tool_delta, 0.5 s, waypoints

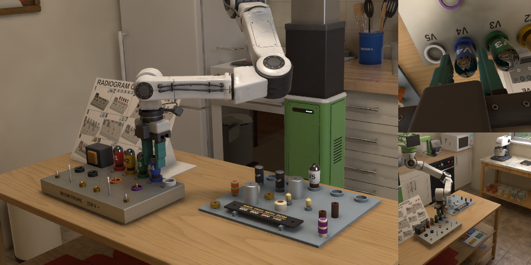R -150 507 1505, -1 100 0, -74 0 68, 38. Base. Camera 608, -1 27 96, 100 5 0

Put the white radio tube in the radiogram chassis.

R498497463500500500500 B500500500
